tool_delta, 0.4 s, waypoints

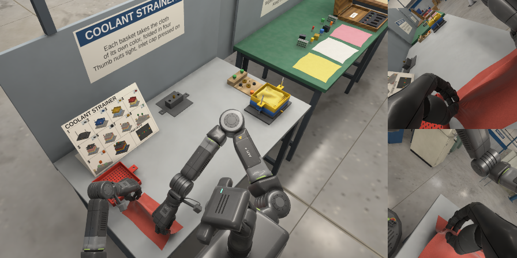R -108 1120 446, -2 100 -1, -68 -2 -73, 0, tips 17 42 122, 24 57 124, 6 57 124, -10 43 56, -22 42 51. L -259 1119 582, 1 100 2, -68 2 -73, 0, tips 16 -43 122, 24 -56 124, 6 -56 124, -10 -43 56, -22 -42 51. Base. Camera 1188, 0 75 66, 100 0 0

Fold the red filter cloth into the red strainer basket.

R500516487499501500501t500509497i499494498m499495497r500500500l501500500 L500515486500500500501t501491496i499505498m499504498r500500500l501501501 B500500500
